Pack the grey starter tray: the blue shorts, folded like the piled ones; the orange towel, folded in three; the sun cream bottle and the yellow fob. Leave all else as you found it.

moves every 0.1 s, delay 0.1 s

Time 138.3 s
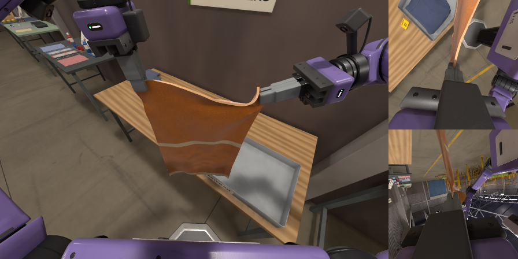C549 R533546310407537502498500400003e628557240 L469541312509600500497500400003e402528279

B500500413
B500500416
B500500419
B500500424
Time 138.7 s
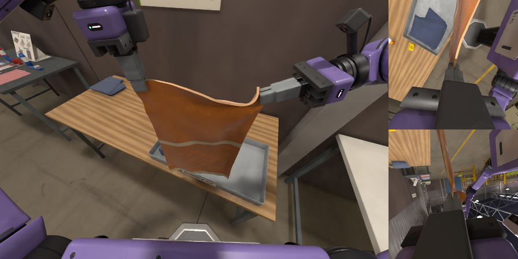C549 R533546310407537502498500400003e628557240 L469541312509600500497500400003e401528279

B500500429
B500500435
B500500440
B500500447
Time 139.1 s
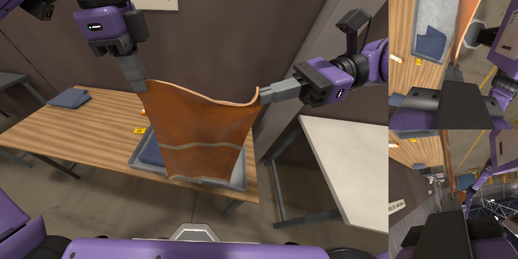C549 R533546310407537502498500400003e627557244 L469541312509600500497500400003e400528276

B500500454
R499500500 L499500500500500500500 B500500462
B500500470
L498500500 B500500478
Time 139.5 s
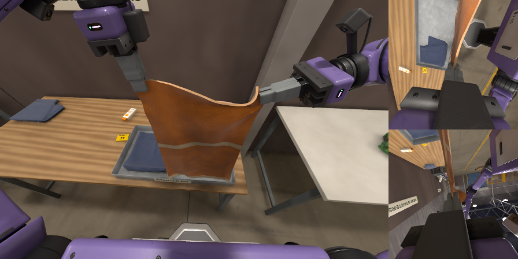C549 R533546310407537502498500400003e627557244 L469541312509600500497500400003e400528276

B500500486
R498500501 L498500499
hold
hold
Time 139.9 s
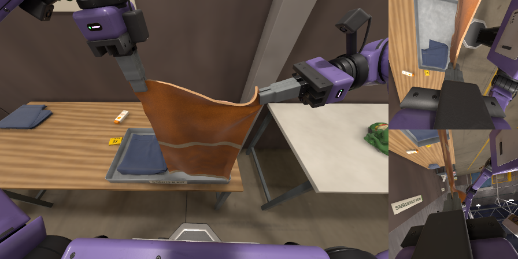C549 R533546310407537502498500400003e627557244 L468541312509600500497500400003e399528276

hold
hold
hold
hold
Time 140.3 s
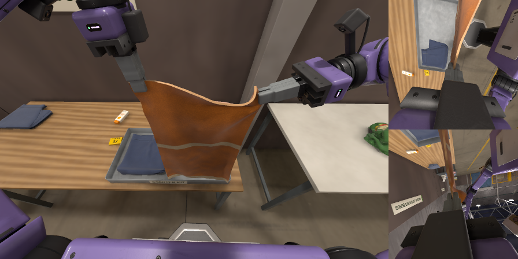C549 R533546311407537502498500400003e627556244 L468542312509600500497500400003e400528276

hold
hold
hold
hold
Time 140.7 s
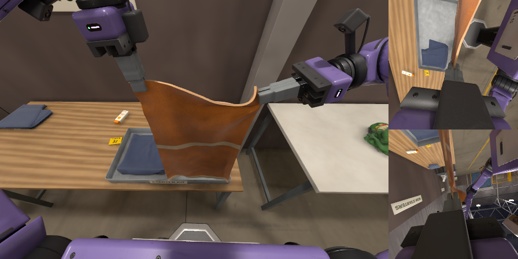C549 R533546311407537502498500400003e627556244 L468542312509600500497500400003e399528276

hold
hold
hold
hold
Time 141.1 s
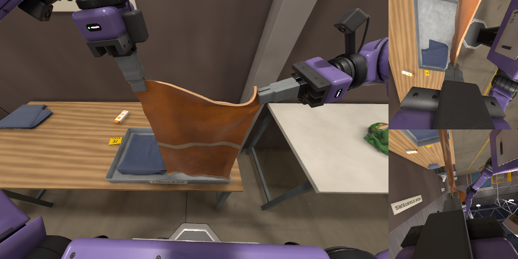C549 R533546311407537502498500400003e627556244 L468542312509600500497500400003e399528276

hold
hold
hold
hold
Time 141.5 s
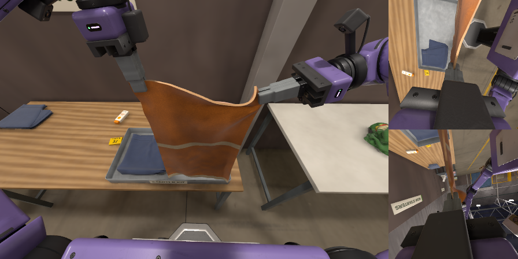C549 R533546311407537502498500400003e627556244 L468542312509600500497500400003e399528276

hold
hold
hold
hold
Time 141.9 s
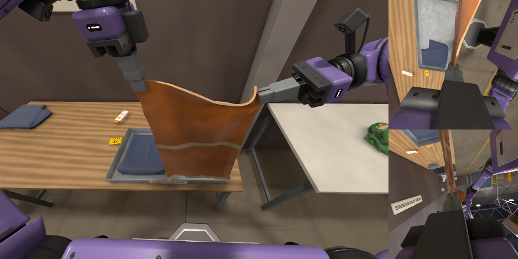C549 R533546311407537502498500400003e627556244 L468542312509600500497500400003e399528276

hold
hold
hold
hold
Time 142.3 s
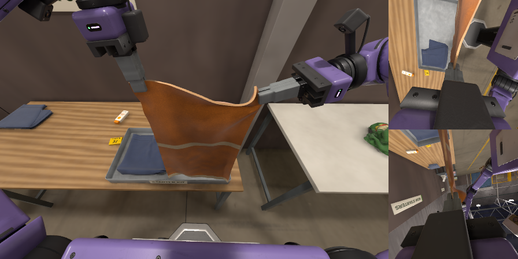C549 R533546311407537502498500400003e627556244 L468542312509600500497500400003e399528276

hold
hold
R500500494 L500500495
R500501488 L500501489
